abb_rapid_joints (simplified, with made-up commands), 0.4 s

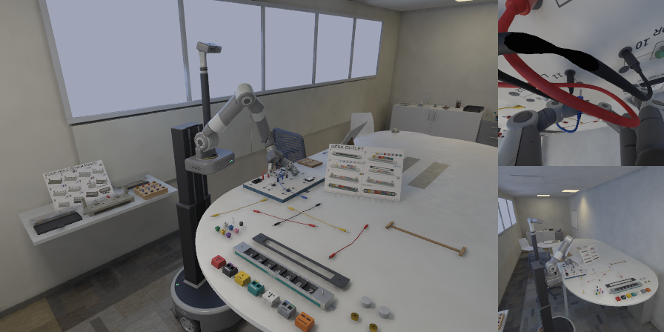R joints 0 40 55 132 110 -78 -87, 469 221 74, 56 -26 -79, 59 79 15, 4, tips 0 -16 159, 30 93 177, 0 11 161, -30 93 177. Torso joints 973. Base. Camera 1250 -1362 798, -51 79 -35, 84 54 -2
MoveAbsJ [-0.3,40.0,54.7,132.1,109.9,-78.0,-86.9], v10, fine, tool0;
g_MoveTo 3.7;
Set_thumb [0.0,-16.2,158.7];
Set_index [30.3,93.1,177.2];
Set_middle [0.0,10.9,160.9];
Set_ring [-30.3,92.7,177.1];
Set_torso [972.7];
Set_base [0.0,0.0,0.0];

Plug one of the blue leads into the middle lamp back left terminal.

MoveAbsJ [-0.7,40.9,53.9,132.2,108.9,-77.9,-86.0], v10, fine, tool0;
g_MoveTo 0.0;
Set_thumb [0.0,-8.1,153.8];
Set_index [30.3,93.1,177.3];
Set_middle [0.0,-1.2,153.0];
Set_ring [-30.3,94.0,176.7];
